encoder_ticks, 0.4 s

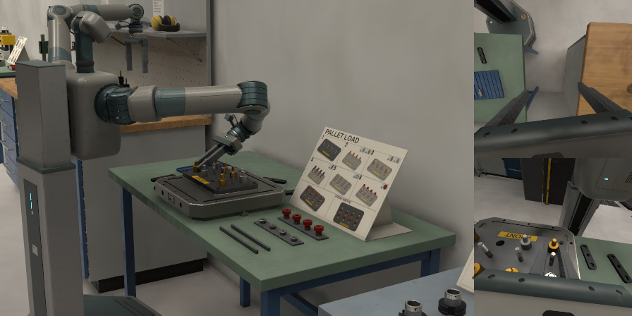R joints 100 49 -123 108 -40 94 -124, 352 -271 108, -83 16 -54, 18 98 0, 25. L joints -22 132 29 88 128 -91 18, 540 468 394, 0 0 -100, 0 100 0, 128. Torso joints 622. Base. Camera -980 -2135 703, 61 75 -24, 78 -63 0
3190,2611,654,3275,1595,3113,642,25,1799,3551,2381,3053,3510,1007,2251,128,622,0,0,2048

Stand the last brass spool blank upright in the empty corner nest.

3189,2610,653,3274,1595,3112,642,36,1799,3551,2381,3053,3510,1007,2251,128,622,0,0,2048
